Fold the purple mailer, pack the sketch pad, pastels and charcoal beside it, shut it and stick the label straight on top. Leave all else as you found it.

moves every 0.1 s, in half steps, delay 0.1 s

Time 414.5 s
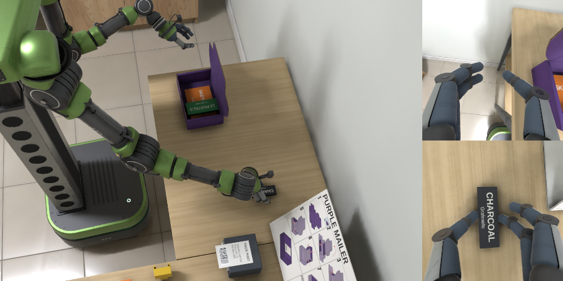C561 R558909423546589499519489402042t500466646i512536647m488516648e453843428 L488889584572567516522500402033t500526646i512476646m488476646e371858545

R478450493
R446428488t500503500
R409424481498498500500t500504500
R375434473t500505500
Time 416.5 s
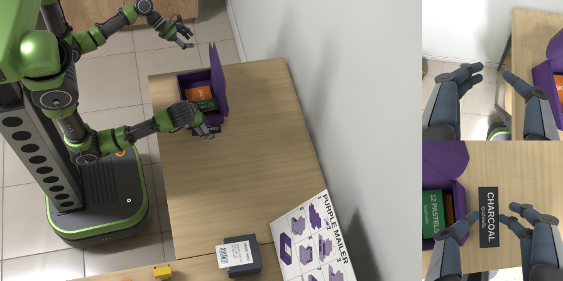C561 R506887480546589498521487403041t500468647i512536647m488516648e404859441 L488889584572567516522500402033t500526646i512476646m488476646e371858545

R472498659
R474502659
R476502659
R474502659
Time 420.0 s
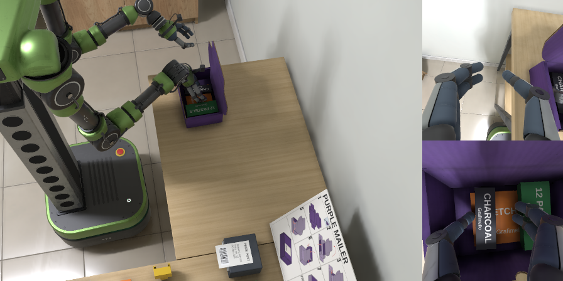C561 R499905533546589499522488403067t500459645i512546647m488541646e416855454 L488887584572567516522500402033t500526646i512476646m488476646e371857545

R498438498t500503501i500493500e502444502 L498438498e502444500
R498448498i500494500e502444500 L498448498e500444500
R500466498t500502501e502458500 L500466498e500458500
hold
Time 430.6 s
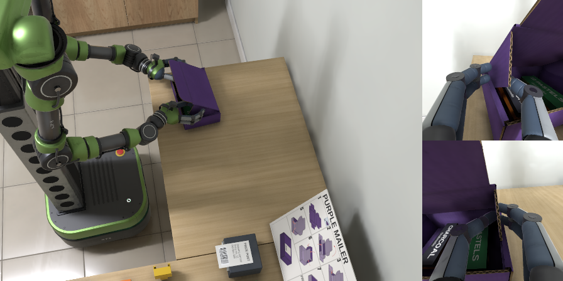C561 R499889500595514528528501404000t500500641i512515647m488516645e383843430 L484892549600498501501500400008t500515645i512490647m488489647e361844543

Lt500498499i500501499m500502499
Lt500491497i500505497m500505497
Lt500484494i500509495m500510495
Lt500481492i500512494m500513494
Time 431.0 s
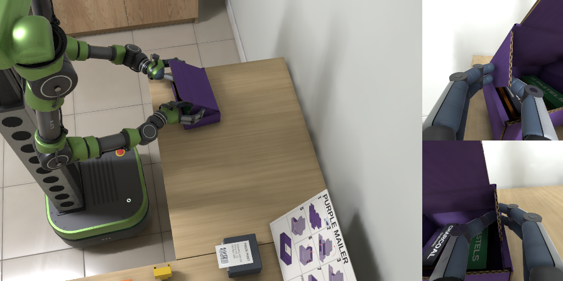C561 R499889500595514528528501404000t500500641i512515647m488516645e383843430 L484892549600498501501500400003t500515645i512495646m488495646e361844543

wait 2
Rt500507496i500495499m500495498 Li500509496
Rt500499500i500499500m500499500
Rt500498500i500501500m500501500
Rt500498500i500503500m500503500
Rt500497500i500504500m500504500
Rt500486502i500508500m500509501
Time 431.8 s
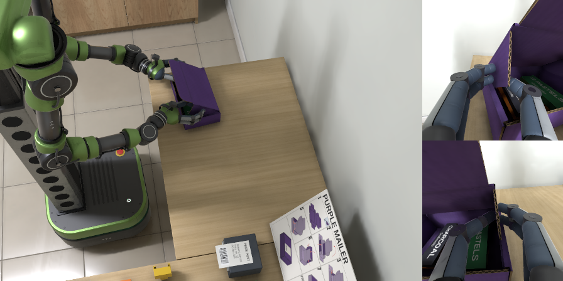C561 R499889500595514528528501404002t500498641i512516648m488517645e383843430 L484892548600498501501500400000t500512644i512497645m488496645e361844543

Rt500471503i500514499m500517501
Rt500472503i500514499m500518501
Rt500481502m500511501
Rm500503500
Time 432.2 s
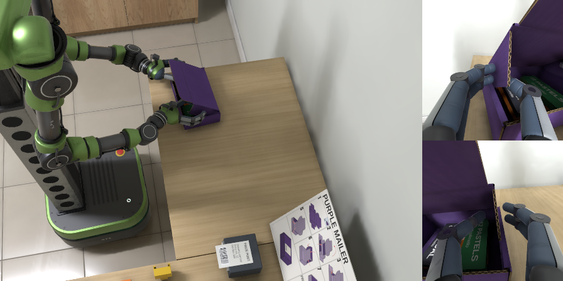C561 R499889500595514528528501404030t500479644i512525647m488528646e383843430 L484892548600498501501500400000t500512644i512497645m488496645e361844543

Rm500498500
hold
hold
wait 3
R484502495
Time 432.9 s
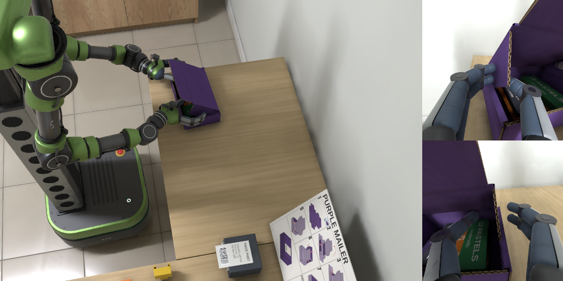C561 R499889500595514528528501404050t500466645i512533647m488533646e383843430 L484892548600498501501500400000t500512644i512497645m488496645e361844543

R456504486
R431508479
R415508475
R409500479498496504500
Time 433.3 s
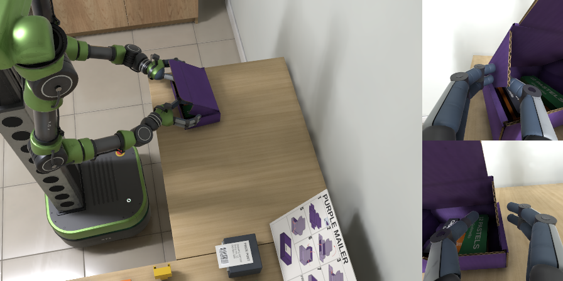C561 R493890498595515528528501404050t500466645i512533647m488533646e380842427 L484892548600498501501500400000t500512644i512497645m488496645e361844543

R409484483496488510500
R408464493493478514500
R412448499489472518500
R420438507483468517500
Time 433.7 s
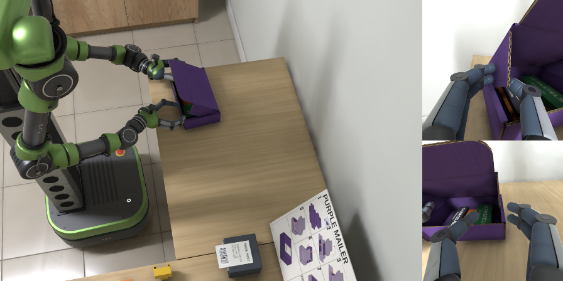C561 R478887495592520534535500406050t500466645i512533647m488533646e370837419 L484892548600498501501500400000t500512644i512497645m488496645e361844543

R433430518476466513500
R451426528466464509500
R469422537456462500500
R484416545448460496500
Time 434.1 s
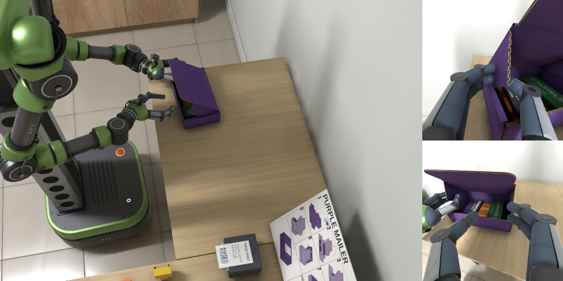C561 R468878498583530546550494414050t500466645i512533647m488533646e361832415 L484892548600498501501500400000t500512644i512497645m488496645e361844543

R492410552440458492500
R498404556436458490500
R500400558432456488500
R512408558436460488500
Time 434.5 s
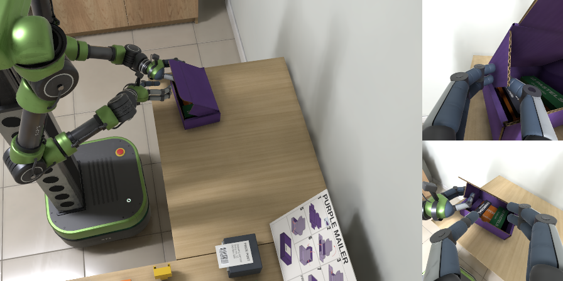C561 R465862508571545554569465437050t500466645i512533647m488533646e367834414 L484892548600498501501500400000t500512644i512497645m488496645e361844543

R532422561446466490500
R554446564460476493500
R576472563
R580498555
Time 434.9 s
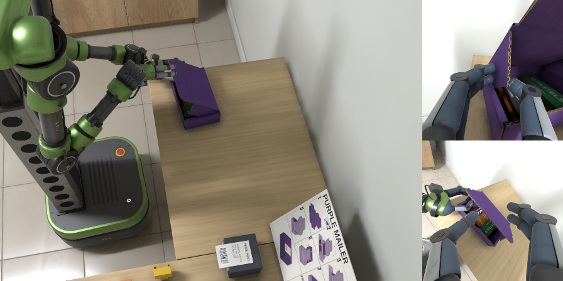C561 R470850518565556552576446463050t500466645i512533647m488533646e388843426 L484892548600498501501500400000t500512644i512497645m488496645e361844543

R574522543
R553538530
R529550517
R512548506
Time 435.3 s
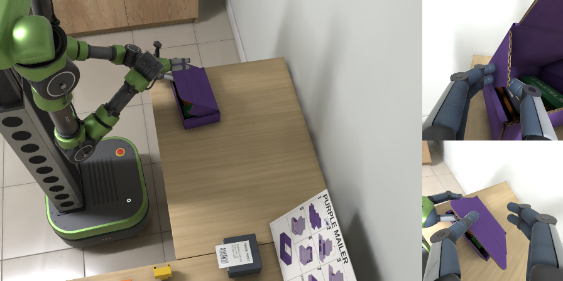C561 R482854525564557551576445466050t500466645i512533647m488533646e400846438 L484892548600498501501500400000t500512644i512497645m488496645e361844543

R502532500
hold
hold
R498502500
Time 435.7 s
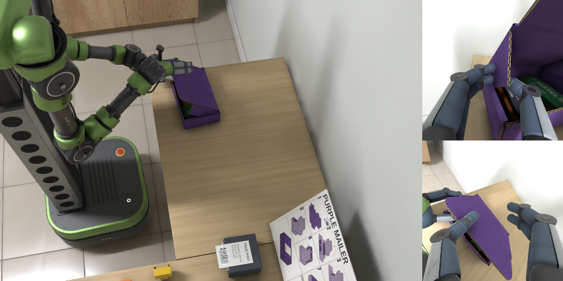C561 R483859526564557551576445466050t500466645i512533647m488533646e399846437 L484892548600498501501500400000t500512644i512497645m488496645e361844543

Rt500499501
R496502500
R486514495500498500500
R474530491
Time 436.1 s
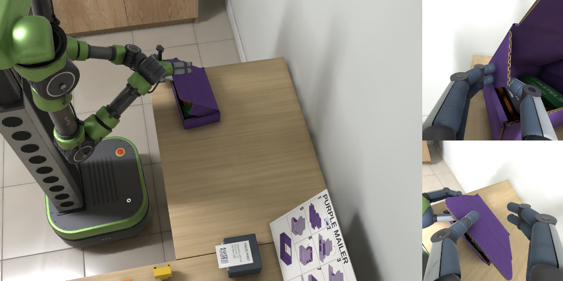C561 R483859526564557551576445466050t500466646i512533647m488533646e399846437 L484892548600498501501500400000t500512644i512497645m488496645e361844543

R468546489500496498500
R468556489502496494500t500498500
R478562491504496490500
R492566494507496486500
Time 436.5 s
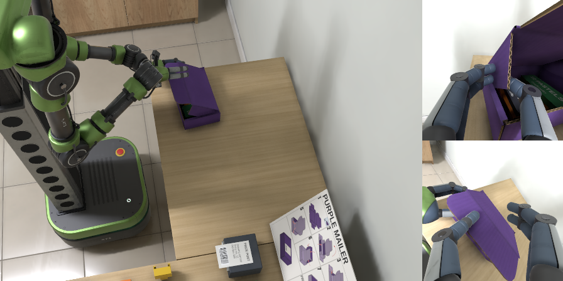C561 R479865525564556553576444467048t500468645i512533647m488533646e395845434 L484893548600499501501500400000t500512644i512497644m488496645e361844543

R510568498507496482500t500495500
R524566501507498482500t500493501
R536552507507498482500t500492501
R536536509505498486500t500493501
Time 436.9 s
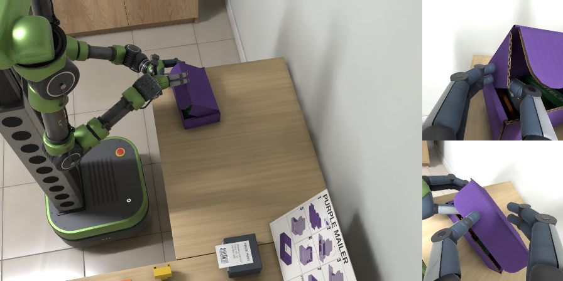C561 R479874525567549556573440466047t500469645i512533647m488533646e391844430 L484893548600498501501500400000t500512644i512497645m488496645e361844543

R510508502500500496500t500495500 Lm500512494
R478484493496502506500t500497500
R460460489494502512500t500499500
R460450489494502512500t500501500
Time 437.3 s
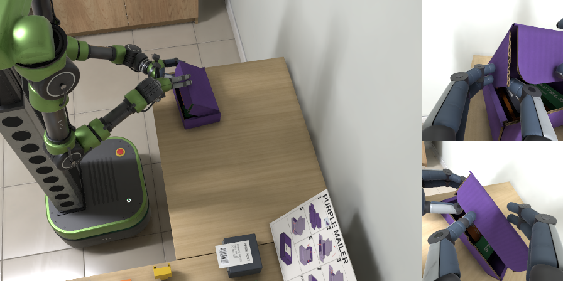C561 R481876525568547557571439465055t500462645i512533647m488534646e391844431 L485892549600498501501500400000t500512644i512497645m488496645e361844543

R474458491496502508500t500506499i500495499m500495499
Rt500514497i500489498m500490498
R494490498t500521495i500484497m500484497
Rt500499501i500504501m500503501
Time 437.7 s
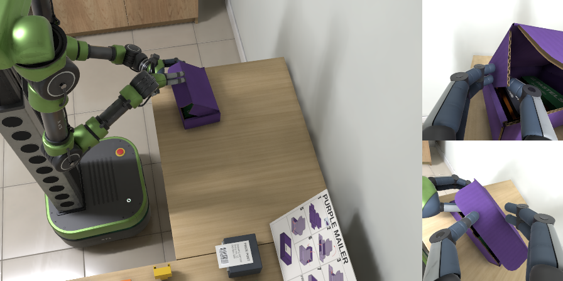C561 R477871523566551555574441466040t500470644i512527645m488528645e390844429 L484892549600498501501500400000t500512644i512497645m488496645e361844543

R498498500500500500500
Rt500488503
Rt500492502
Rt500494501
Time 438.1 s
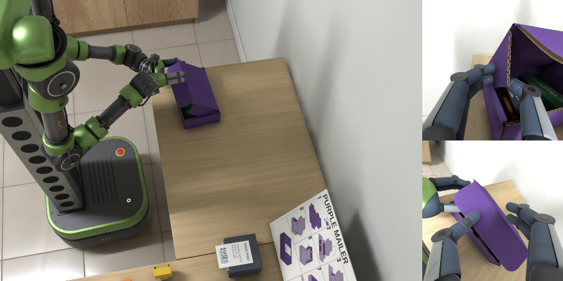C561 R477870523566551555574441466046t500468645i512532647m488532647e390844429 L484892549600498502502500400000t500512644i512497645m488496645e361844543

Rt500495501
hold
hold
hold
